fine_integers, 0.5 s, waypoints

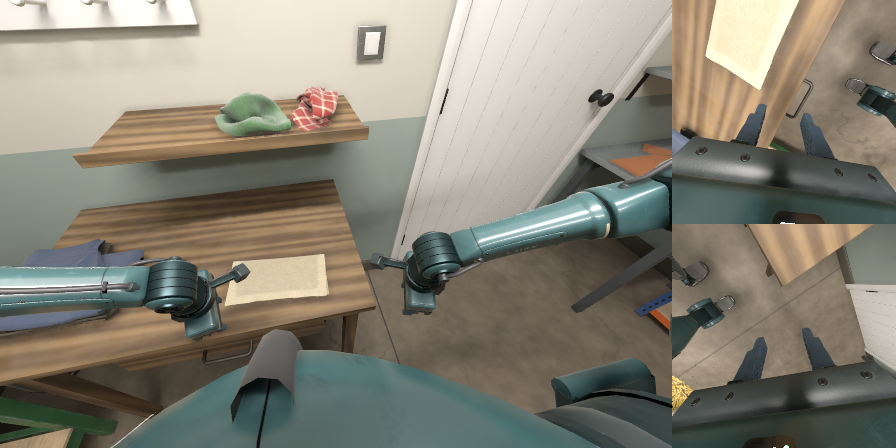R 346 -230 880, 17 -6 -98, 93 -31 18, 50. L 390 185 882, 25 4 -97, -95 -19 -25, 49. Base. Head -12 46. Camera 108 -16 1401, 68 -14 -72, -20 -98 0
34566,-22987,87988,24267,17545,1538,5045,39032,18529,88241,-22696,18642,-2488,4874,0,0,0,-2018,7976

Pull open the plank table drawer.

34577,-22978,87985,24267,17544,1535,5045,32029,23232,81800,-19816,19549,-7137,4474,-21,-11,-1,-2024,7980
